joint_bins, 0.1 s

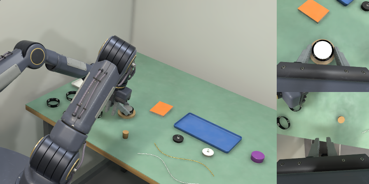R joints -8 41 2 86 -14 55 18, 526 -116 132, 0 17 -99, 0 -99 -17, 18. L joints -15 79 -7 47 35 33 105, 708 -91 33, 34 -59 -73, -87 -50 0, 58. Torso joints 515. Camera -703 -792 1090, 77 36 -53, 46 -88 8

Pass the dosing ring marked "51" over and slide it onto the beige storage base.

128 128 128 128 128 128 128 42 128 128 128 128 128 128 128 170 128
